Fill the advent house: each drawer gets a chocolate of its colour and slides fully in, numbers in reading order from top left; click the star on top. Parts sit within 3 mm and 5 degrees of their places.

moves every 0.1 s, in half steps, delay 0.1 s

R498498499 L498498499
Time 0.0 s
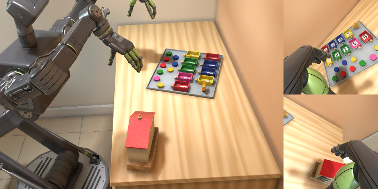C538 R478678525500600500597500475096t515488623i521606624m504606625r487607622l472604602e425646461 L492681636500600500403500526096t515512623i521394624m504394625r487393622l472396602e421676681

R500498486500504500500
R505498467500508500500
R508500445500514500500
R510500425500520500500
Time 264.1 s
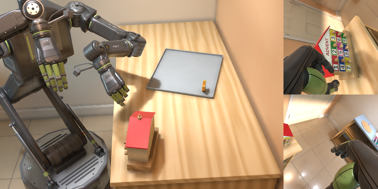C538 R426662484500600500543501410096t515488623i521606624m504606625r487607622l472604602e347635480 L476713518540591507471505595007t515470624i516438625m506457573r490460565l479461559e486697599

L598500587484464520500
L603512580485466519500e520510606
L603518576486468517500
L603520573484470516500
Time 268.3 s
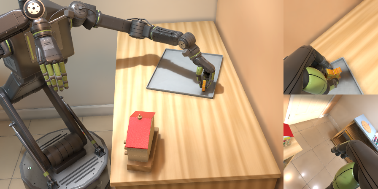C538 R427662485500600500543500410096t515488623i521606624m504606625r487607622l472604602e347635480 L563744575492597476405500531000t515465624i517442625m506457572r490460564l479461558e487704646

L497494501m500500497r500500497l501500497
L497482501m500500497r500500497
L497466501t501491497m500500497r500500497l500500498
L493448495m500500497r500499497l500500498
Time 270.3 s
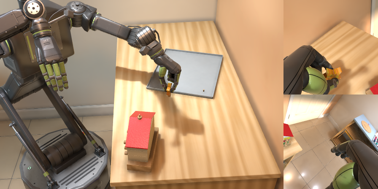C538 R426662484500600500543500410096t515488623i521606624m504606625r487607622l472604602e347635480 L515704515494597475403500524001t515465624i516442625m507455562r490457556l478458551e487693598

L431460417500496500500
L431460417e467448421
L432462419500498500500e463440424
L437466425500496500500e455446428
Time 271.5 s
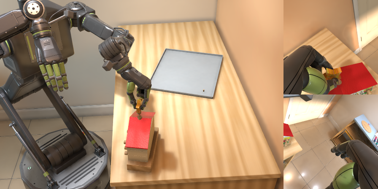C538 R426662484500600500543500410096t515488623i521606624m504606625r487607622l472604602e347635480 L490696484495597476402500520001t515465624i516442625m507455562r490457556l478458551e472680571

hold
L501498506
L503498507500498500500
hold
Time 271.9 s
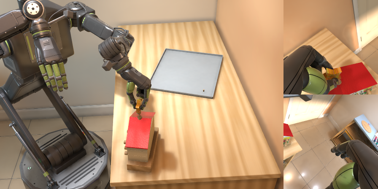C538 R426662484500600500543500410096t515488623i521606624m504606625r487607622l472604602e346635480 L490696484495597476402500519001t515465624i516442625m507455562r490457556l478458551e472680572

hold
hold
L498498503499498497500
L496500502497494493500
L496502502497490491500
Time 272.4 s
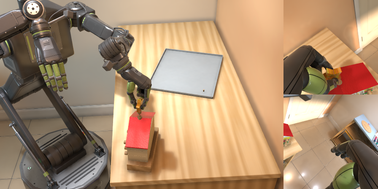C538 R426662484500600500543501410096t515488623i521606624m504606625r487607622l472604602e346635480 L490696484497597475402501518001t515465624i516442625m507455562r490457556l478458551e472680571

L496504502498492492500
L498508503501496496500t503490497
L501510503
L501510503
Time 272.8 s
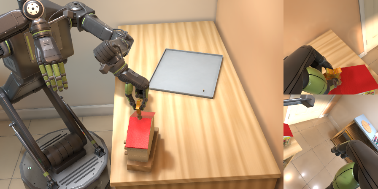C538 R426662484500600500543501410096t515488623i521606624m504606625r487607622l472604602e347635480 L490698484502597475401506513001t516465624i516442625m507455562r490457556l478458551e471681571

L501510503
L501508503
L501508503
L499508504
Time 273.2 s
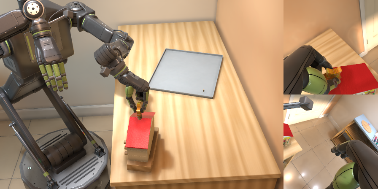C538 R426662484500600500543501410096t515488623i521606624m504606625r487607622l472604602e347635480 L490700484502597475401506513001t516465624i516442625m507455562r490457556l478458551e471683571

L501498503
hold
L499498502
hold
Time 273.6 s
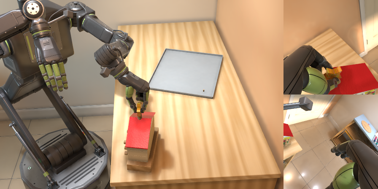C538 R426662484500600500543501410096t515488623i521606624m504606625r487607622l472604602e347635480 L490700484502597475401506513001t517465624i516442625m507455562r490457556l478458551e471683571

hold
Lt500490497i501511496
hold
L499498504498504499500
L501498503498512499500
L501502503500512500500
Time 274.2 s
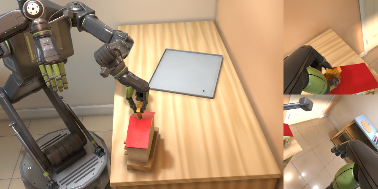C538 R426662484500600500543501410096t515488623i521606624m504606625r487607622l472604602e347635480 L490700484502597474401506515001t516465624i516442625m507455562r490457556l478458551e472683572

L501508503
L499514504499502502500
L499518504
L501524503502500501500
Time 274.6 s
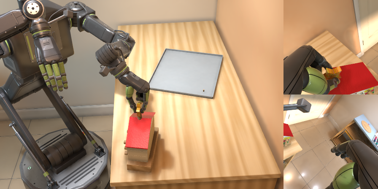C538 R426662484500600500543500410096t515488623i521606624m504606625r487607622l472604602e347635480 L490701484501596473402507520001t517464624i516442625m507455562r490457556l478458551e473685573

L501530503
L501534503
L501538503t499493498i501508497
L501540503t499494499i501506498m500500502r500501501l501500502
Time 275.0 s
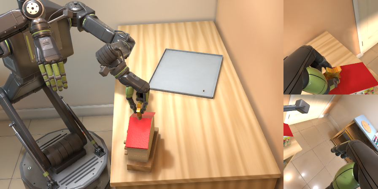C538 R426662485500600500543500410096t515488623i521606624m504606625r487607622l472604602e347635480 L490701484502596472402507520000t517464624i516442625m507455562r490457556l478458551e473685574

Lm500500503r500501502l501501502
L502532501
L502522501t499495499m500501502r500501502l500501502
L502514501
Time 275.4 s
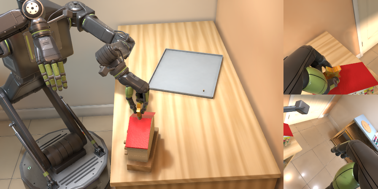C538 R426662485500600500543500410096t515488623i521606624m504606625r487607622l472604602e347635480 L490701484502596472402507520000t517463624i516440625m507455565r490458558l479459552e473685573

L502504501
L502500501
L501502503
hold
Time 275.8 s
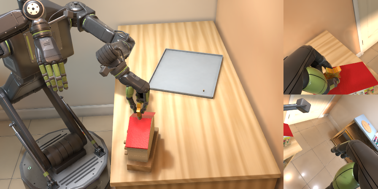C538 R426662484500600500543501410096t515488623i521606624m504606625r487607622l472604602e347635480 L490701484501597474402506520000t516464624i516441625m507456566r490458559l478460554e472684573

Lt500492498i501508498
Lt500491497i501509497m500499500r500499499l500499499
L501500503i502511497m500499499r500499498
L501496503t501490496i502511496m500499498l500499498
L501494503
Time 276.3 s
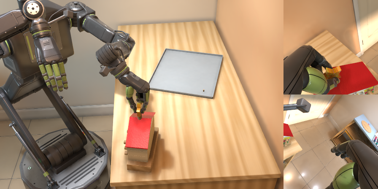C538 R426662484500600500543500410096t515488623i521606624m504606625r487607622l472604602e347635480 L490701484500597474402506520000t516464624i516441625m507455565r490458558l478459552e472684573

hold
Lm500500499r500499499
hold
Lt501490497m500500499l500500499
Lt500495499i500505499
L501496503t500501500i500499500m500500501r500501500l500500501
L501498503t500502500i500498500m500500501l500500501
Lt500504500i500496500
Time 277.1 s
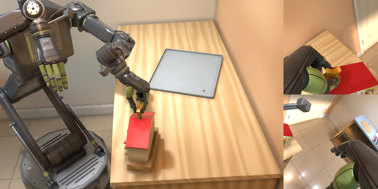C538 R426662484500600500543500410096t515488623i521606624m504606625r487607622l472604602e346635480 L490700484501597474402506520003t516466624i516440625m507455564r490457557l478459552e472684573

L500490507t500511500i500489500m500500502r500501502l500500501
L500474510t499511500i499490500r500501504
L499450516m500502505l501502504
L498432521m499500506r500503504l501501503
